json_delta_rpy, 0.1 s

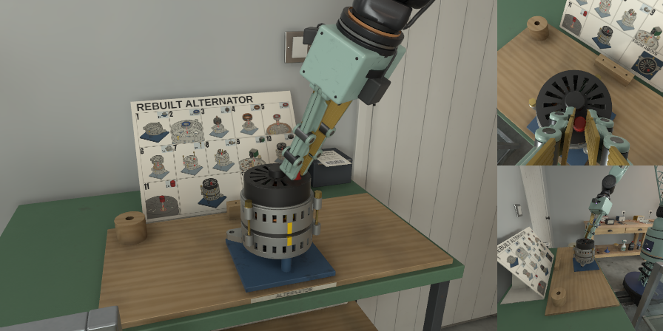R 858 244 222, 41 24 -88, 50 -87 0, 17. Camera 245 492 470, 90 -23 -36, -26 -97 -2

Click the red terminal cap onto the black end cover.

{"arm": {"position": {"x": -0.1, "y": -0.1, "z": -0.3}, "grip": 0.28}}
